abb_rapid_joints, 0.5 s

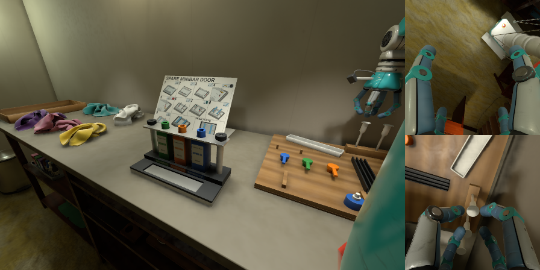R joints 25 116 -93 60 157 -59 35, 101 -826 970, 1 0 -100, -27 -96 0, 36, tips 0 -25 123, 24 0 123, 0 24 123, -25 0 123. L joints 88 78 -44 115 -61 114 -25, 346 301 1221, 0 0 -100, 0 -100 0, 126, tips 0 73 123, 73 0 123, 0 -73 123, -73 0 123. Torso joints 481. Base. Head -46 23. Camera 141 -66 1110, 64 -66 -39, -72 -70 0
T_ROB_R: MoveAbsJ [24.7,115.9,-92.7,60.1,156.8,-59.0,34.5], vmax, fine, tool0;
T_ROB_R: g_MoveTo 35.9;
T_ROB_R: Set_thumb [0.0,-24.8,123.0];
T_ROB_R: Set_index [24.2,0.0,123.3];
T_ROB_R: Set_middle [0.0,24.5,123.2];
T_ROB_R: Set_ring [-24.6,0.0,123.2];
T_ROB_L: MoveAbsJ [87.8,78.2,-44.3,114.6,-61.0,113.8,-24.9], vmax, fine, tool0;
T_ROB_L: g_MoveTo 126.1;
T_ROB_L: Set_thumb [0.0,72.7,123.1];
T_ROB_L: Set_index [72.8,0.0,123.1];
T_ROB_L: Set_middle [0.0,-72.8,123.1];
T_ROB_L: Set_ring [-72.8,0.0,123.1];
Set_torso [480.7];
Set_base [0.0,0.0,0.0];
Set_head [-45.7,23.1];

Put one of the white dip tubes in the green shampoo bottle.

T_ROB_R: MoveAbsJ [23.6,111.4,-94.5,58.3,159.3,-55.5,33.3], vmax, fine, tool0;
T_ROB_R: g_MoveTo 36.1;
T_ROB_R: Set_thumb [0.0,-25.0,123.0];
T_ROB_R: Set_index [24.5,0.0,123.4];
T_ROB_R: Set_middle [0.0,24.8,123.5];
T_ROB_R: Set_ring [-24.9,0.0,123.4];
Set_head [-45.5,23.1];
